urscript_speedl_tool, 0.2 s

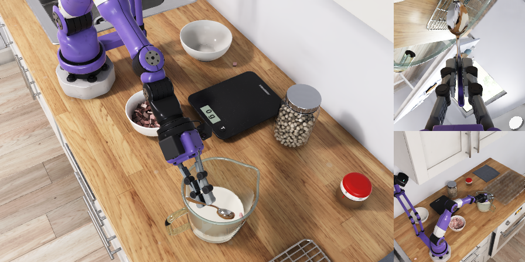R 42 611 346, 42 49 -76, 76 -65 -1, 6. Camera 770, 4 78 63, 100 -5 0

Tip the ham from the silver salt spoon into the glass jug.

speedl(in_tool([0.015, -0.009, 0.026, 0.08, -0.01, 0.11]), a=5)
rq_move(255)
